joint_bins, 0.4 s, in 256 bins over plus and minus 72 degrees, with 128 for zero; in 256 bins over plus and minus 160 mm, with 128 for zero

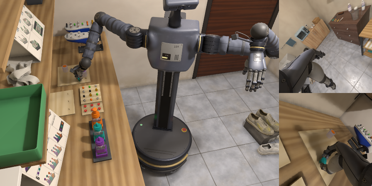R joints 86 130 -132 111 35 -70 135, 22 -655 35, -3 -3 -100, -61 -79 4, 20, tips 15 27 125, 23 62 125, 7 61 126, -10 40 66, -21 39 59. L joints 114 79 -69 118 92 -98 39, 421 354 471, 0 0 -100, -100 0 0, 96, tips 15 12 123, 21 -106 124, 4 -106 125, -13 -107 122, -28 -104 102. Torso joints 739. Base. Camera 1352 -10 1184, -73 -10 -68, -15 99 1

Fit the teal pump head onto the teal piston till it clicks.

126 129 131 130 129 127 127 6 128 133 126 127 126 127 128 126 126 128 128 124 129 128 126 128 128 128 128 128 128 128 255 128 128 128 128 128 128 128 128 128 128 128 128 128 128 128 128 128 128 128
